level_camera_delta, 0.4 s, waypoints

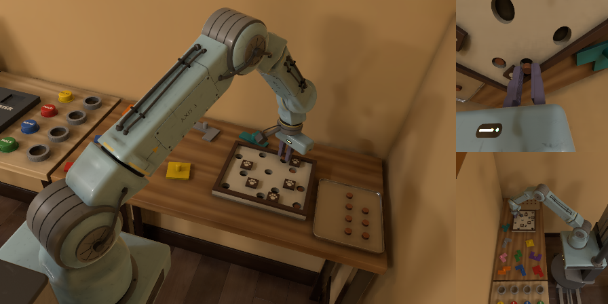R 210 682 812, -1 100 1, -68 -2 74, 15. Base. Camera 726, 5 65 76, 100 -7 0

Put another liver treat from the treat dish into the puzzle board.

R500503499500500499515 B500501500
